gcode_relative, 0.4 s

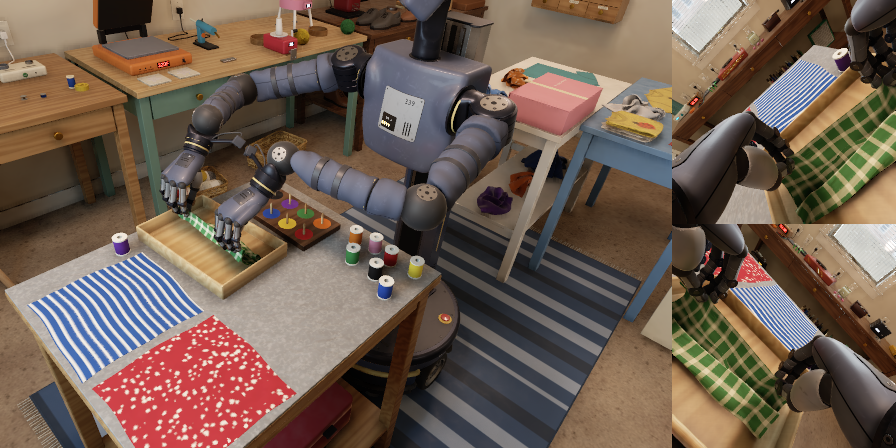R 637 -213 849, 13 5 -99, 92 35 14, 0, tips 16 47 121, 22 59 125, 4 57 124, -13 54 122, -27 57 109. L 634 -44 851, 15 -2 -99, -98 10 -15, 0, tips 16 -43 122, 21 -56 125, 4 -55 125, -13 -51 122, -28 -53 110. Base. Camera 1101 669 1525, -61 -53 -59, -69 72 7

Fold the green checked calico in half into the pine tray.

T1 G91 G1 X-4.1 Y-0.6 Z25.7 A-0.1 B-0.2 C1.3 S0.0
T2 G91 G1 X-7.2 Y-0.5 Z25.4 A0.3 B-0.2 C1.3 S0.0
